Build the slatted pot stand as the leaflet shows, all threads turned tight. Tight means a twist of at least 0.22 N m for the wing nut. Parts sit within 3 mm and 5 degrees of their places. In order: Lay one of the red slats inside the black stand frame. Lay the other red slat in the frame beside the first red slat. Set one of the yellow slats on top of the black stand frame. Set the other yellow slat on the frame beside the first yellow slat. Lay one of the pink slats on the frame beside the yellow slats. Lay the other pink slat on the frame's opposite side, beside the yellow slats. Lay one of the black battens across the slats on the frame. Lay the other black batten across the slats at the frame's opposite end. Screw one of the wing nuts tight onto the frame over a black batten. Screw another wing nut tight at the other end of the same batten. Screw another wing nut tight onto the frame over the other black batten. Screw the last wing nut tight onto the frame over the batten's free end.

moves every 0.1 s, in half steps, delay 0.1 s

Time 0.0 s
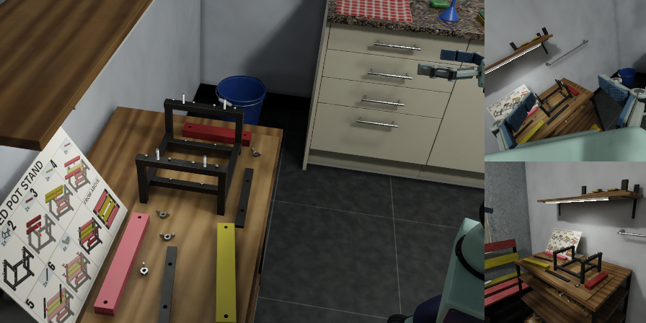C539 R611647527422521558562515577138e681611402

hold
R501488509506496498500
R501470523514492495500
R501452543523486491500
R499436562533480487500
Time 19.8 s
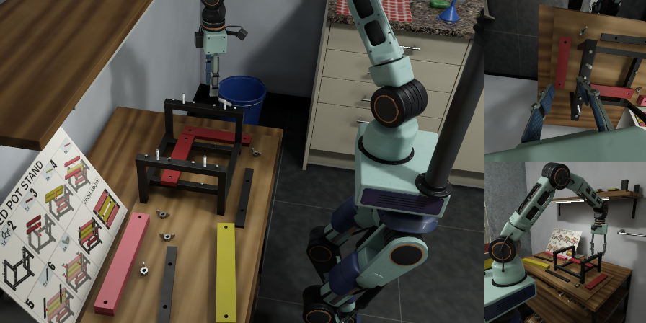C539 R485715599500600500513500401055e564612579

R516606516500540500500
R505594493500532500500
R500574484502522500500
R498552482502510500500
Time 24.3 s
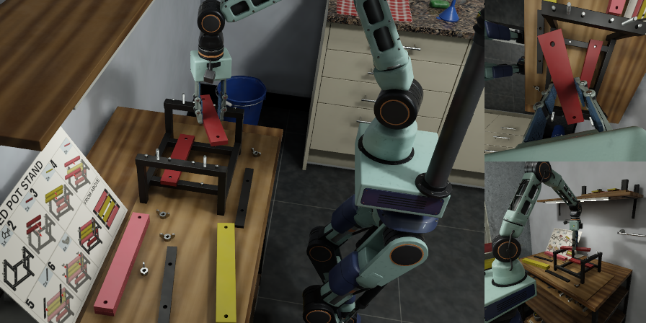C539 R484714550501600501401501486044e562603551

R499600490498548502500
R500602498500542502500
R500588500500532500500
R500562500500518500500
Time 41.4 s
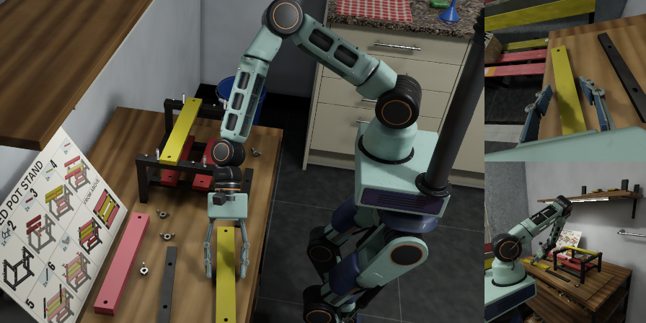C539 R498756459502570429400500498067e526640558

R500500500
R500500500502500500466
hold
R500500500500500500500
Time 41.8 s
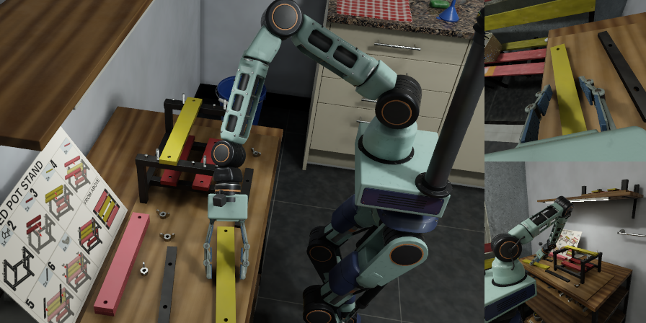C539 R498756459502571429400500498057e526639558

hold
hold
hold
hold
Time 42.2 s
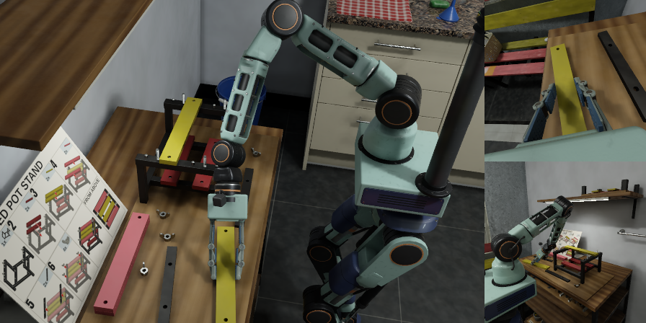C539 R498756459502571429400500498044e526640558

hold
R500474500
R500446500
R500418500500502500500
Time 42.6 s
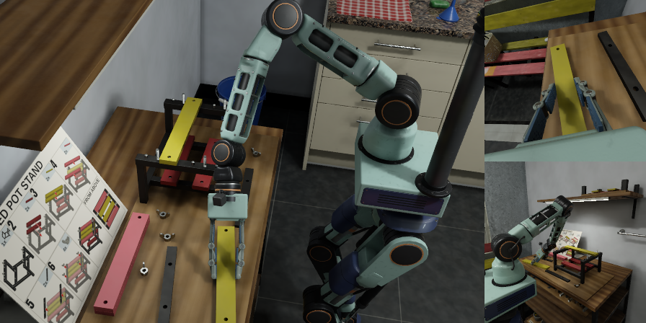C539 R498752459502570429400500498044e529635557

R498402502e554422493
R499396508500502500500
R496394515500504500500
R495398525498504500500
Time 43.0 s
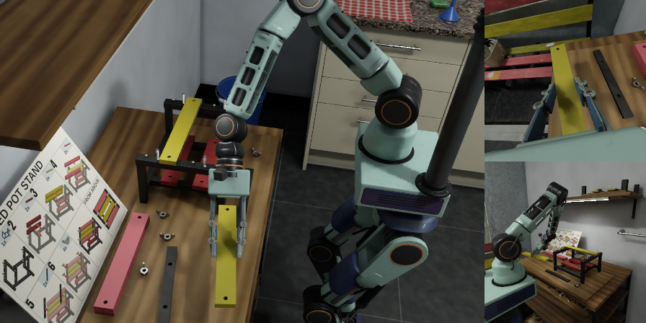C539 R498731460500571429400500500044e543617555

R491402540498504500500
R489412556498504498500
R487426568500504498500
R483440581
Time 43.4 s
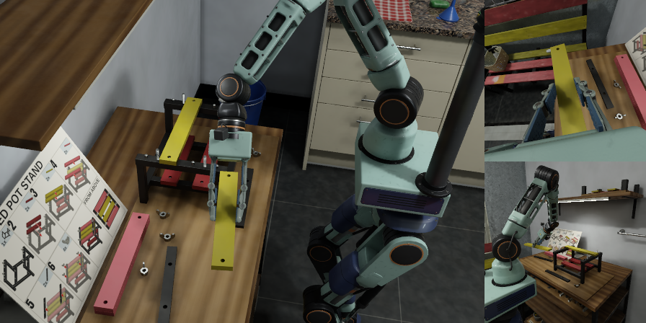C539 R496711470497570429400500504044e559605555

R480448591500504500500
R479456596498504500500
R479464598498504500500
R481472599500504500500
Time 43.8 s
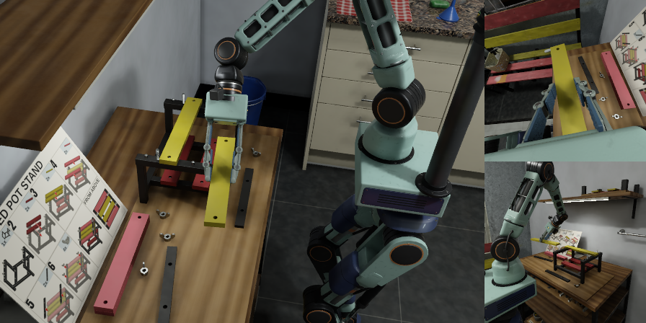C539 R492700490495570429400500507044e567601558

R479474602500506500500e516502528
R480478604
R479484602500504498500
R479488602500506498500
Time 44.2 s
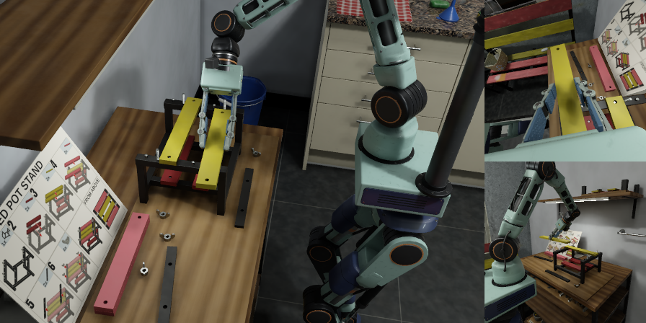C539 R488694513493570429401500510044e569602564

R480492606
R480498604500504500500
R479510600502504500500
R483528587502504500500
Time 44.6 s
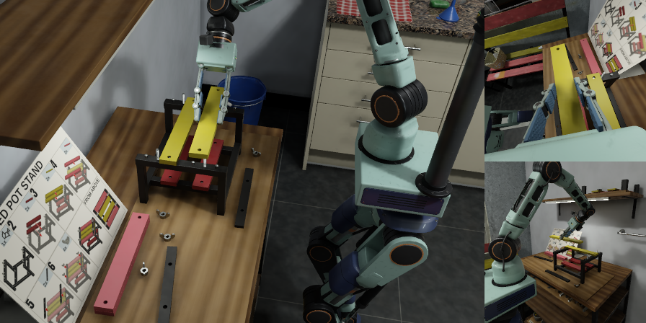C539 R483693536491570429401501514044e567606572

R487548570500504500500
R492562543e481532541
R495566521500502502500e484528532
R499554506e488520518
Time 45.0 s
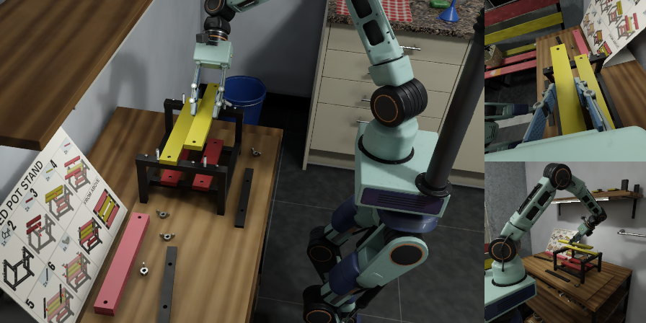C539 R480704549489570429401501516044e563614581

R500536500e491512509
R500516500
R500504500
hold
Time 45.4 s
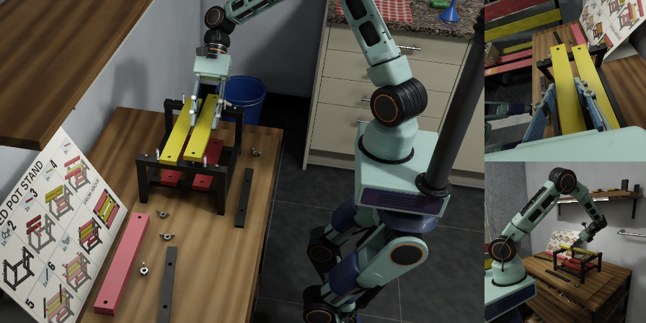C539 R480711549489570429401500516044e561615582

hold
R500502500
R500506498502500500500
R500510498
R500510498
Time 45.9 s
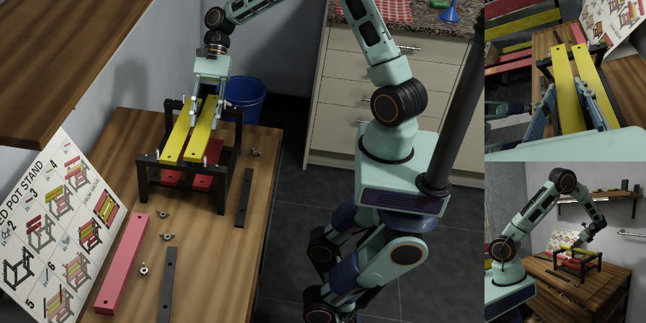C539 R480712549489571430401500516044e561616582

R500510500
R500510500
R500512500
R500512500
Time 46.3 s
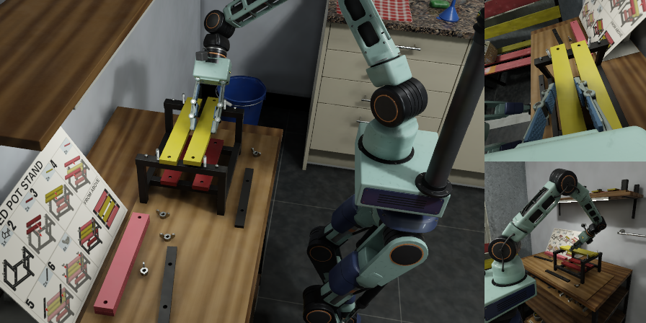C539 R480714549489571430401500516044e560617583

R500510500500502500500
R500508500
hold
hold
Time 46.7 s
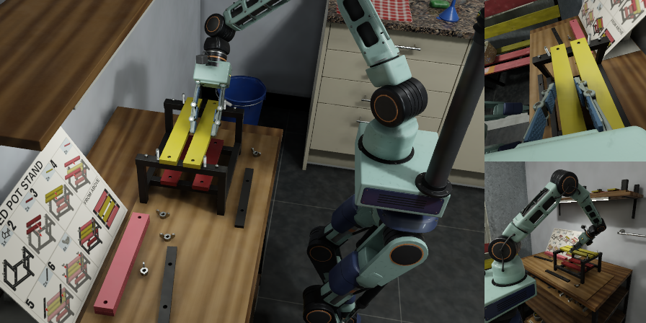C539 R480716549488570430401500517044e560617583

R500500500500500500500
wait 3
R500500500500500500510
R500500500500500500507
hold
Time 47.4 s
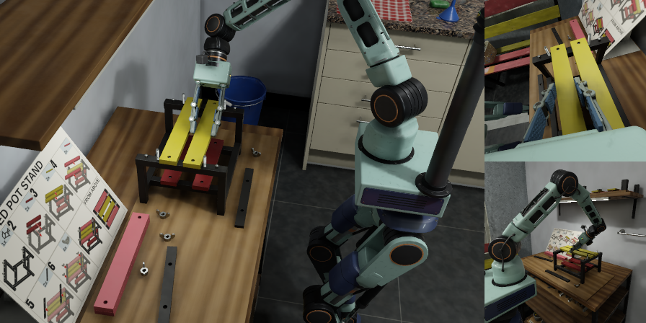C539 R480716549488570430401500517048e560617583

hold
R498496498
R497476494
R492456483
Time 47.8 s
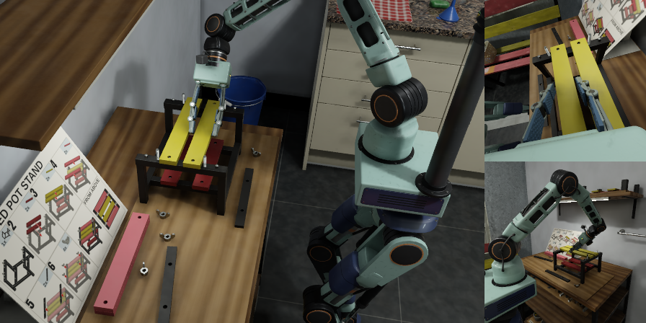C539 R480715548488570430401500517051e560616582

R480448458
R467452434498500500516
R458470415496498501500
R456488411494498501500
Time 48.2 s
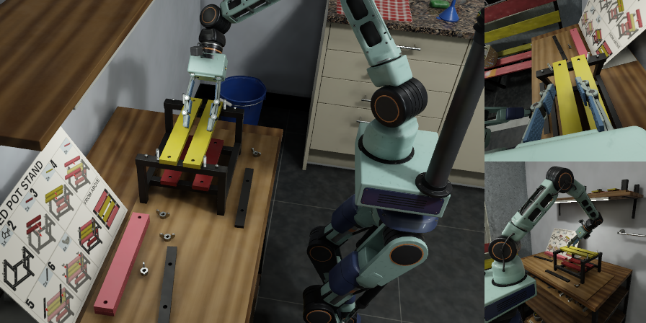C539 R475705538488570429401500517054e558613576

R453502405
R453510407496500501500
R453514407494500501500
R454520409494500501500
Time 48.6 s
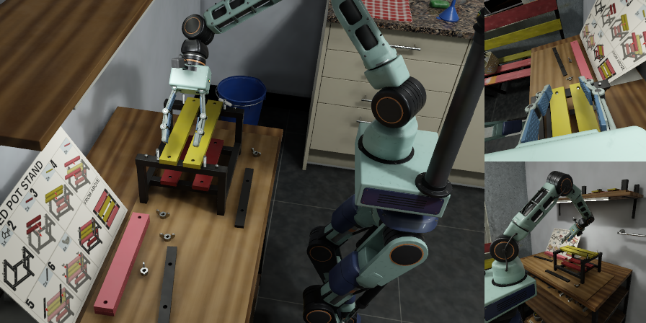C539 R465706517490567427401501515067e548618571

R456526411494500503500e453534484
R456530411494500503500e453540482
R456532413494502503500e452542474
R456536413494500503500e451544468
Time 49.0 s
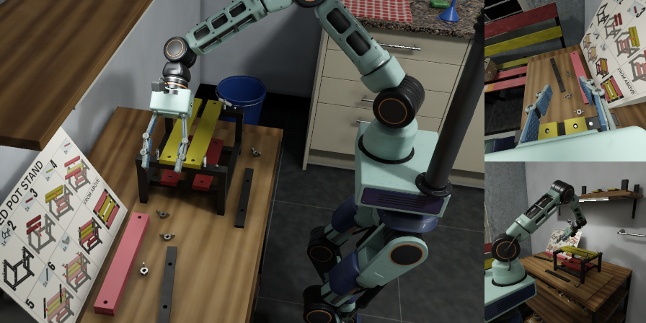C539 R455711497490564424401501515067e537627565

R458538415e451548466
R459542417496500501500e453554464
R458544415494502503500
R457548417494502503500
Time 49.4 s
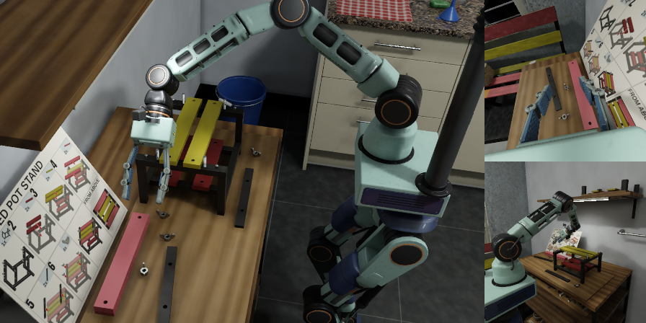C539 R446720478490562422401501514067e526639556

R459552423496500503500
R464556428496500501500
R470558439
R476554457498502502500
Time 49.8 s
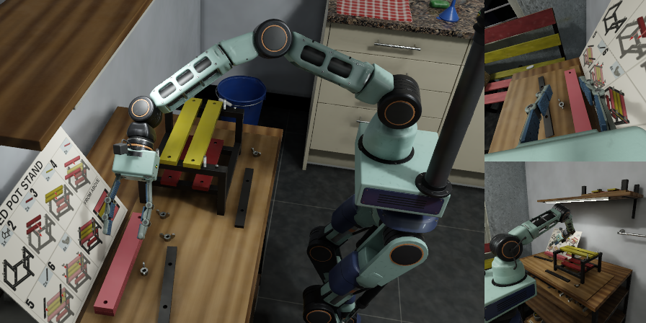C539 R438732461490559420401502513067e518654545

R487540478
R495528491
R498514498
hold
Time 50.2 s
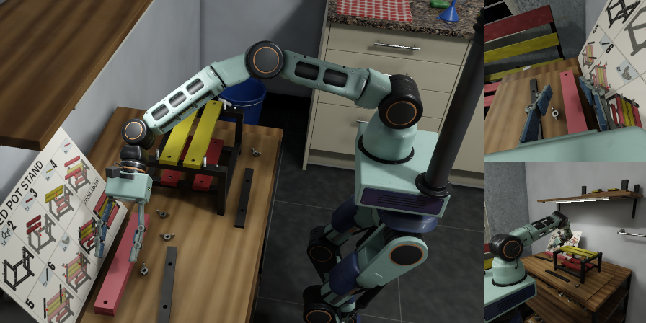C539 R435740456489559420401501514067e516660542

hold
hold
hold
R498522500
R496542501
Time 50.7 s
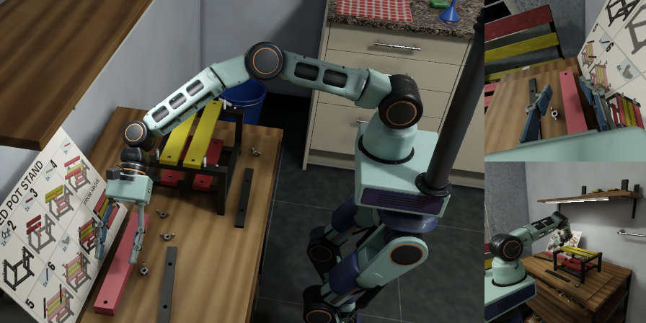C539 R435740456489559420401501514067e515661542

R496550499
R498546500
R500540500
R500528500498500500500
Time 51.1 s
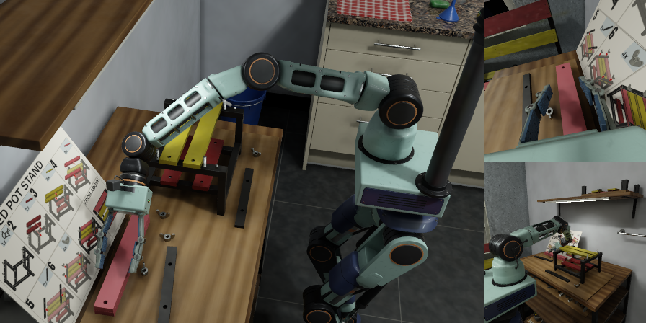C539 R434750456489559420401501514067e514669541

R500514500
hold
hold
R500500500500500500466
hold
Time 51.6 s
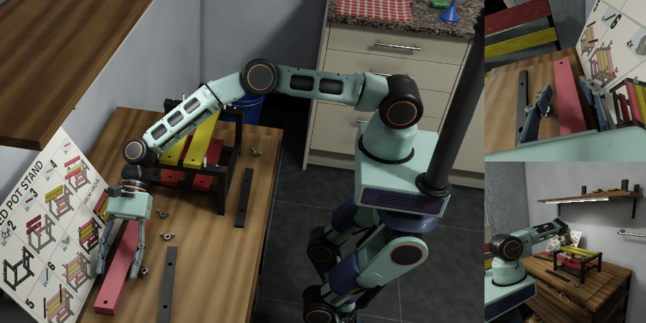C539 R434753456489558419401501514067e514671541

hold
hold
hold
hold
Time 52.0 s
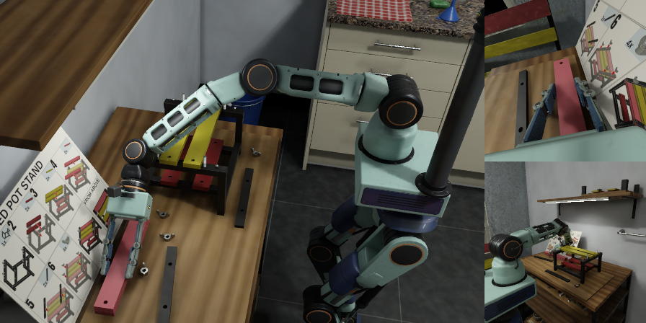C539 R434753456489558419401501514044e514671541

hold
hold
R500472500
R500442500
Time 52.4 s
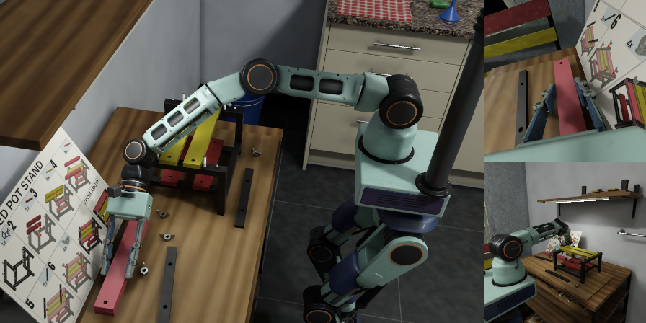C539 R434753456489558419401501514044e514669542

R500414502
R502402502
R501394506
R502388514500500500500
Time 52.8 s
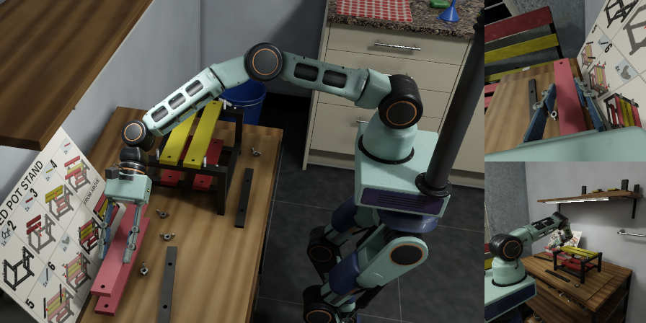C539 R434734456489558419401501514044e517655543

R505396526
R505400540500500500500
R510412557500500500500
R512424571
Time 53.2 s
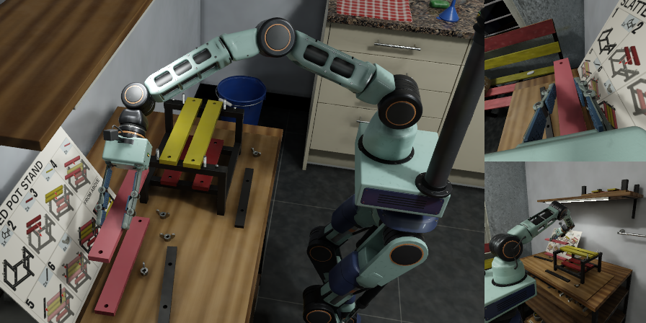C539 R435711463488558419401500514044e524640547

R513436585e531460550
R515448595500500500500e531468554
R516462601
R516472601
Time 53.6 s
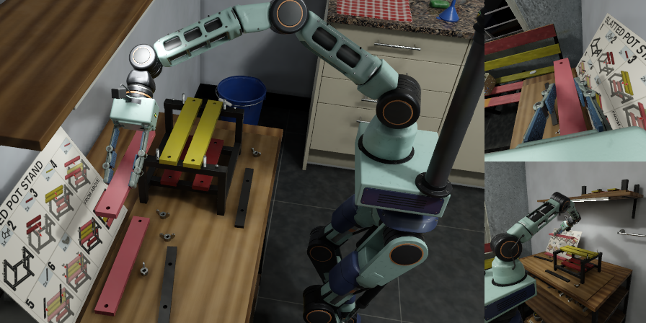C539 R439698483487558420401500515044e531632558

R516480605500500498500
R516486607
R516494607500500500500
R517500609
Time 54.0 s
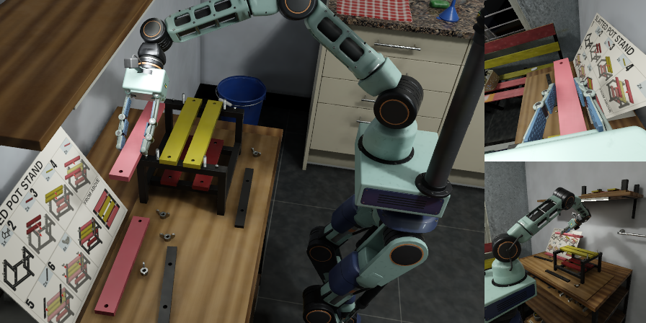C539 R442694506487558419401500516044e536630568

R518508607
R516516607
R516528601
R512540591
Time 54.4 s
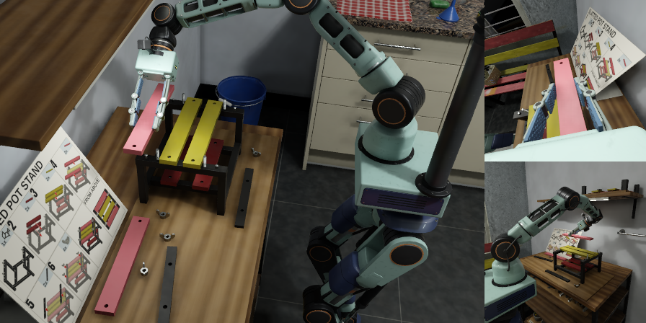C539 R446696530487558419401500516044e539633578

R510554573500502500500
R506558548
R505550526
R501536510
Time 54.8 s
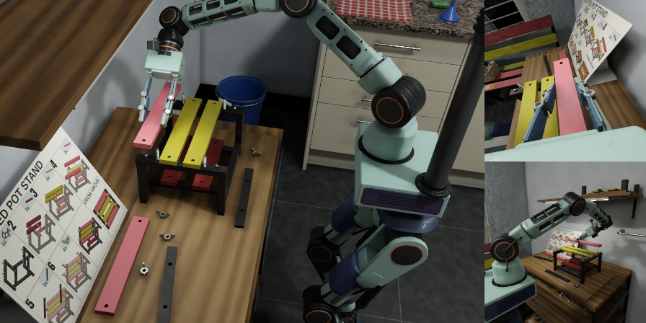C539 R448707544487557419401500516044e539639584

R500520502
hold
hold
hold
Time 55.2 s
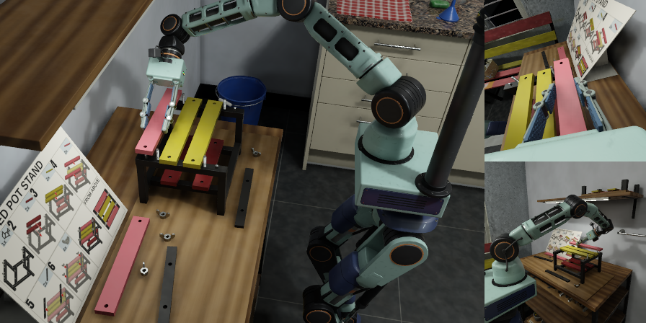C539 R448711544486558419401500517044e538640584

hold
hold
R500504500
R500508502502500498500
R500512502
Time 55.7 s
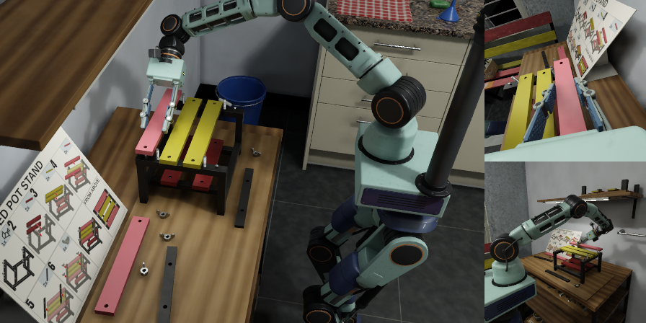C539 R448712544487558420401501517044e538640584

R500510500
R502512500
R502510500
R500510500
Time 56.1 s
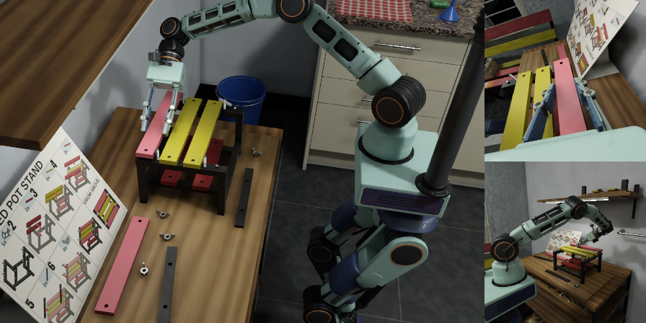C539 R448715544487558420401501517044e537641584

R500512500
R500512500
R500508500e500510512
R500504500e499506508
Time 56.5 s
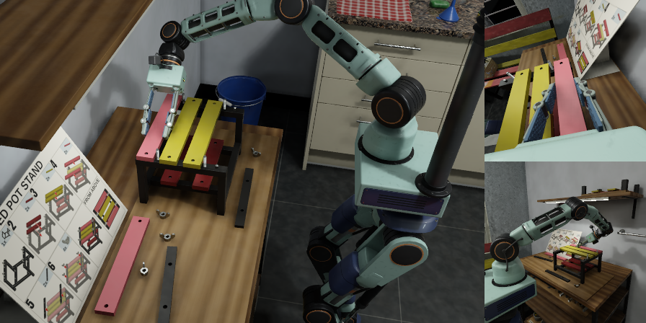C539 R448717544487558419401501516044e537643585

hold
hold
R500502500500500500510
R500502500500500500507
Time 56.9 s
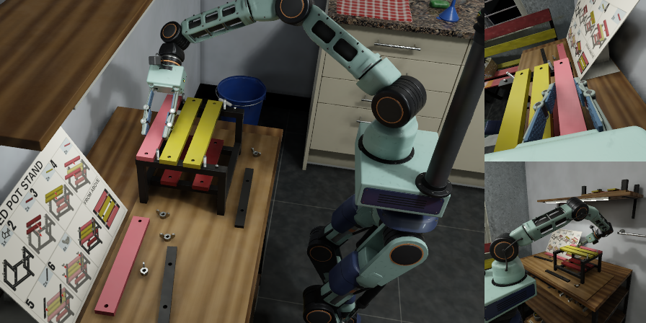C539 R448717544487558419401500516045e537643586

R500502500
hold
R500490498
R499468494
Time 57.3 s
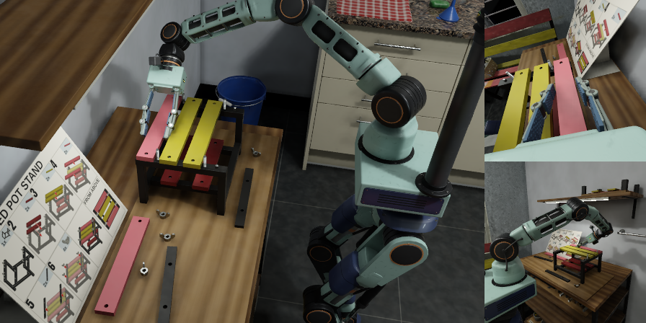C539 R448716544487558419401501516051e537643585

R497448478
R491442449
R487452419500498500510
R485474403
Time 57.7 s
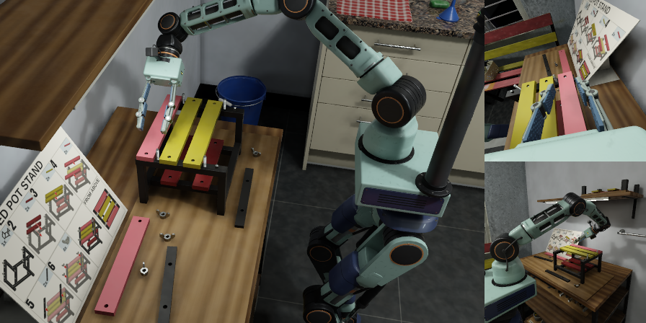C539 R446705534487558419401501516051e538636580

R484494397
R484512397
R484520397500500500500
R484526399
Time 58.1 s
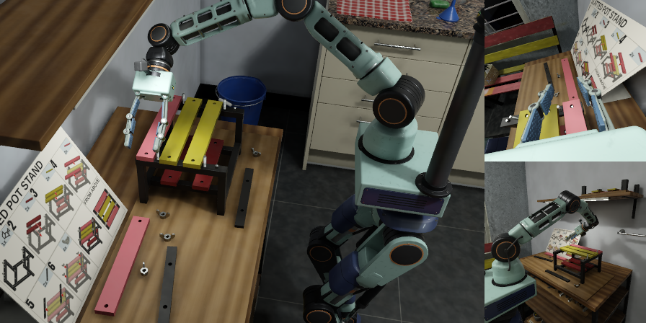C539 R443707511488558419401501515061e534635571

R484532397
R484538399500500500500
R485542403
R485546405
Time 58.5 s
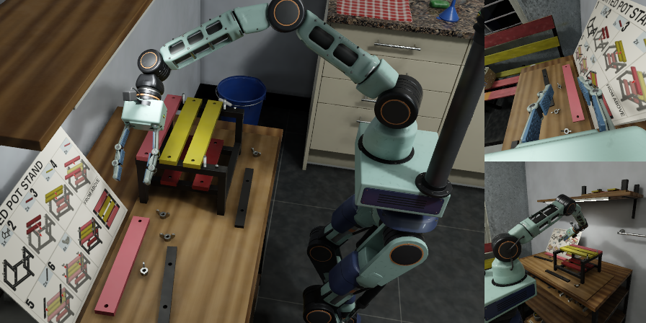C539 R440715489489558419401501515061e527639561

R486550407500498502500
R486552409
R486558411
R487562415
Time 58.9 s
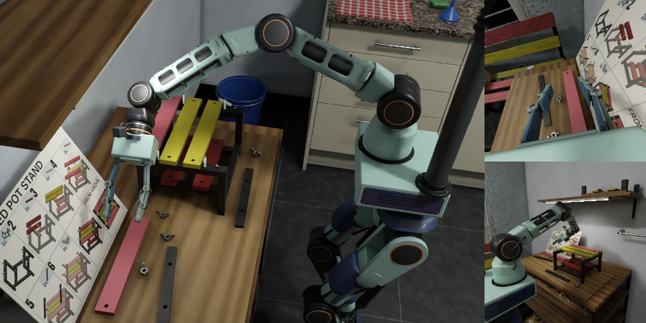C539 R437727468490558419401501513061e520649550

R488566423
R492564437
R494552454
R496538470500500500500
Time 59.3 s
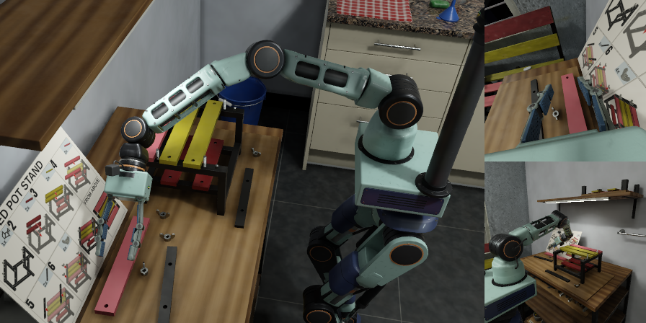C539 R435740454490558419401501513061e516660540

R496526484
R499512494
hold
hold
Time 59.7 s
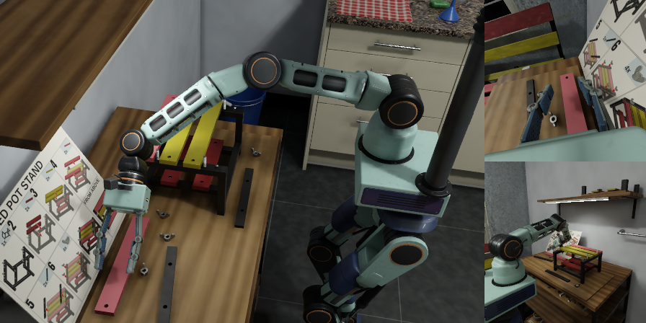C539 R435743452490558420401501513061e515664538

hold
R496520501
R494542501500502502500
R496552501e495538507
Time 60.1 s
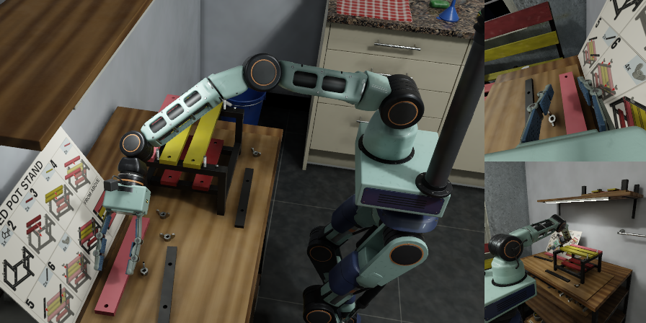C539 R434748452489559420401501514061e514667538

R498546502
R500536502
R500526500
R500512498
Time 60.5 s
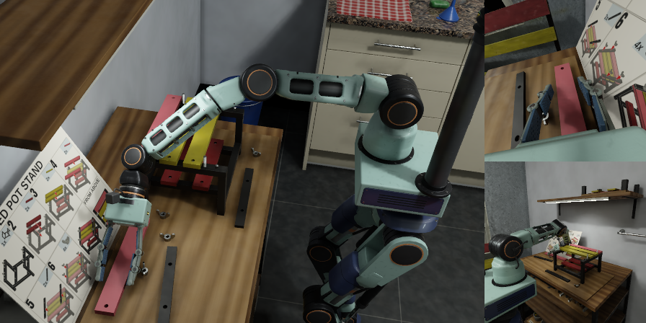C539 R434756452489558420401500514061e513674538

R500504500
R500500500
R500500500500500500472
hold
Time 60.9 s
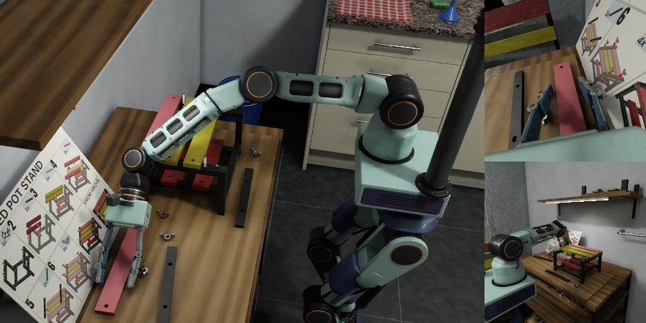C539 R434757452489558420401500514059e513674538

hold
hold
hold
hold
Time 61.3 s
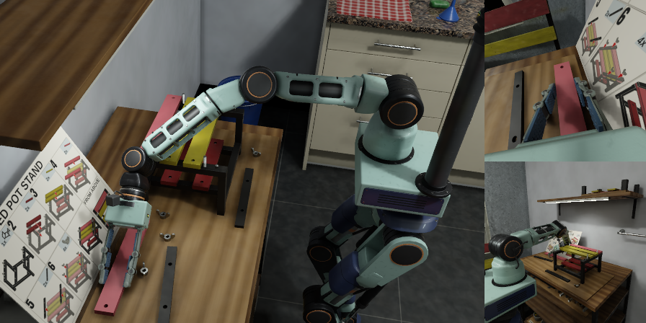C539 R434757452489558420401500514044e513674538

hold
hold
R500472500
R500442500
R500414502
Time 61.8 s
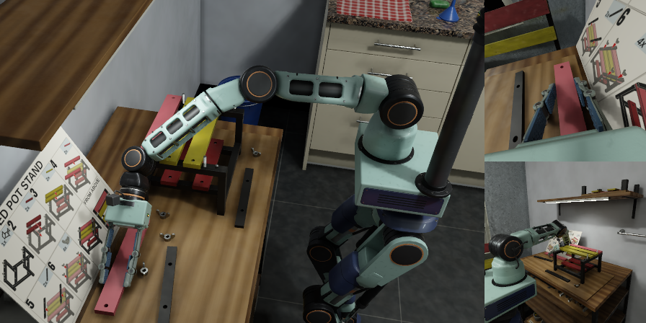C539 R434753452488558419401500514044e514669539

R502398502
R505390505
R510390511
R515392520
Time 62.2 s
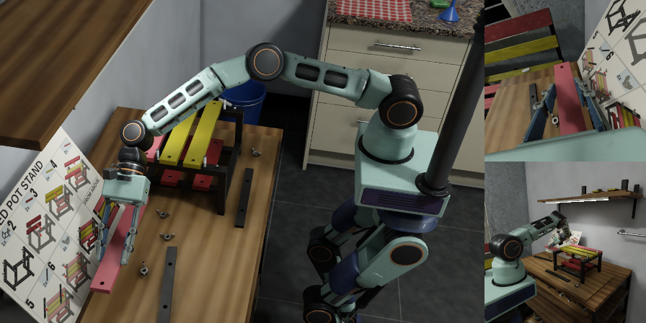C539 R434731453488558420401500514044e518653541

R522396529500500500500
R534408542
R542420557
R550434570500500498500
